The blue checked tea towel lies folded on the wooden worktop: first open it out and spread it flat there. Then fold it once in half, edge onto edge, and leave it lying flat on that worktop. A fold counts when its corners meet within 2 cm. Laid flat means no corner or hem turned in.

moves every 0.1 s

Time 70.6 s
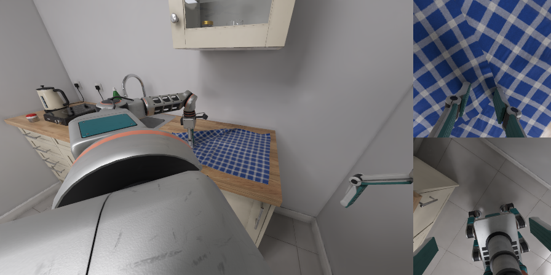C531 R581563277500600500542500409144e608506198 L477613428500600500497500400041e418544367

L500502507500500500490
L500502507501500500490
L500502507501500500490
L500502507
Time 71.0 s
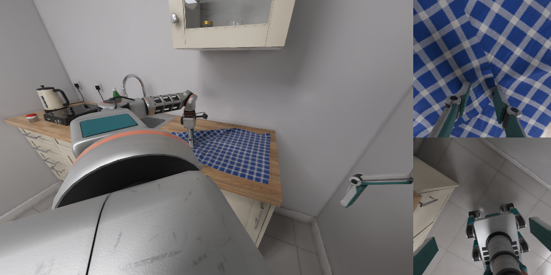C531 R581563277500600500542500409144e608506198 L477613430500600500497500400041e419544368

hold
hold
L500502502500500500490
L500501502500500500490
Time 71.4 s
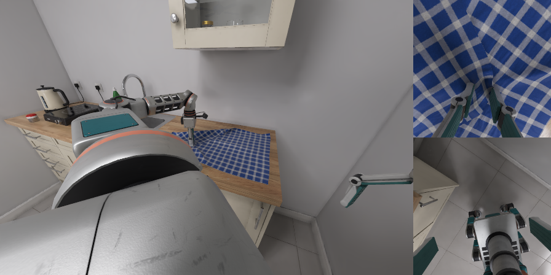C531 R581563277500600500542500409144e608506198 L477613431500600500497500400025e420544369

L500493505500500500490
L500484509500500500490
L501476512500500500491
L500475513500500500489
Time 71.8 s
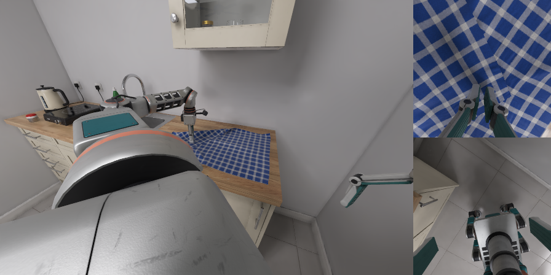C531 R581563277500600500542500409144e608506198 L477609433501600500497500400005e421543369

L501481509
hold
hold
L500499501
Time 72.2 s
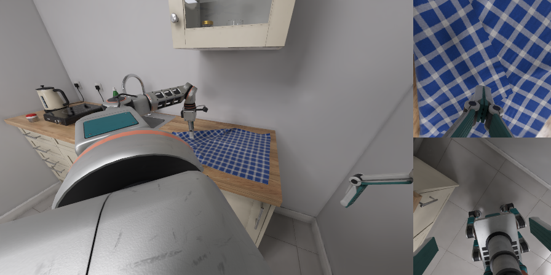C531 R581563277500600500542500409144e608506198 L477605435501600500497500400000e423543371

hold
hold
L499501496500500500540
L498502491500500501540
L498503488500500501540
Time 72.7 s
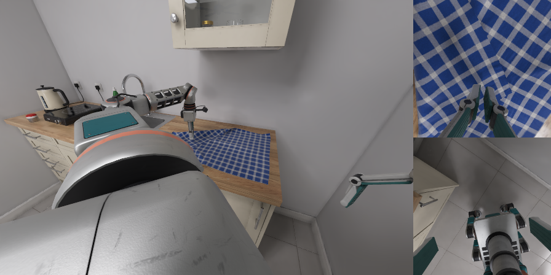C531 R581563277500600500542500409144e608506198 L477605434500600500497500400021e422542370

L498504486500500501540e491503494
L498505486500499500516
L498505486
L498505486
